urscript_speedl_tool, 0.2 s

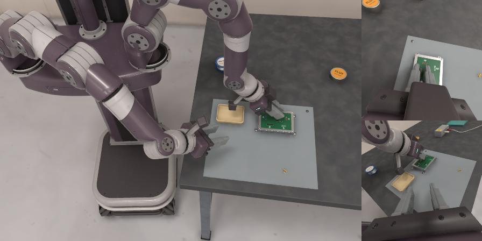R 55 901 544, 72 53 45, 54 -2 -84, 40. L 258 962 659, 67 73 -10, -15 0 -99, 14. Camera 999, -5 83 55, 100 6 0

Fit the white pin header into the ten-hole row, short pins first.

speedl(in_tool([0.002, -0.002, -0.002, 0.00, 0.00, 0.00]), a=5) # right
rq_move(146) # right
speedl(in_tool([0.023, -0.002, -0.025, 0.00, 0.00, 0.00]), a=5) # left
rq_move(216) # left
